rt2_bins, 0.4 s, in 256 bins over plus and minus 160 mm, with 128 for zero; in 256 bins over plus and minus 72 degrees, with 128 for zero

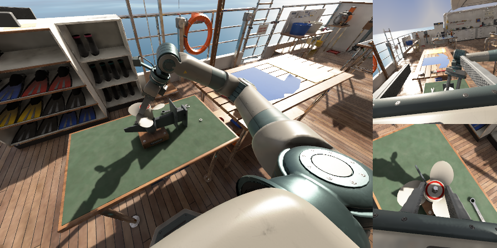R 611 -94 227, 34 41 -85, 77 -64 0, 51. L 681 118 551, -2 -100 -7, -100 2 2, 128. Base. Camera 126 -39 597, 59 -34 -73, -50 -87 0

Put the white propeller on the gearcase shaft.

0 127 127 128 128 128 127 104 132 121 104 131 129 129 80 128 128 128
